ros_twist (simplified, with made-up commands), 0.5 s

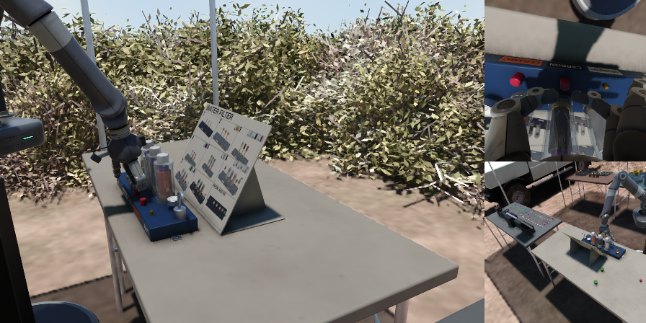R 500 201 73, 7 20 -98, -85 52 5, 20, tips 0 -23 158, 30 120 161, 0 20 160, -30 122 159. Base. Camera 1301 -676 518, -42 85 -31, 90 43 -2

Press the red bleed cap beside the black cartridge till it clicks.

twist: {linear: {x: 0.000, y: 0.000, z: -0.006}, angular: {x: 0.00, y: 0.00, z: 0.00}}
gripper: {position: 0.005}
thumb: {thumb_x: 0.000, thumb_y: 0.007, thumb_z: 0.001}
index: {index_x: 0.000, index_y: 0.000, index_z: 0.000}
middle: {middle_x: 0.000, middle_y: -0.011, middle_z: 0.001}
ring: {ring_x: 0.000, ring_y: 0.000, ring_z: 0.000}
cmd_vel: {linear: {x: 0.000, y: 0.000}, angular: {z: 0.000}}
